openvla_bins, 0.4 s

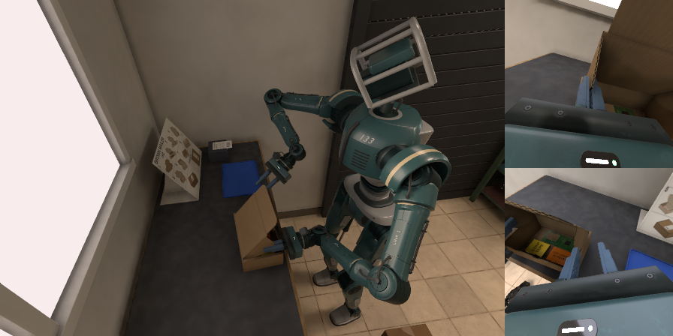R 40 77 1095, -72 69 6, -61 -67 43, 34. L 51 293 941, -97 19 -13, -22 -63 75, 2. Base. Camera 944, -6 -77 -64

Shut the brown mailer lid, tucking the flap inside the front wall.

115 104 101 188 104 57 180 128 128 128 128 128 128 1 128 128 128
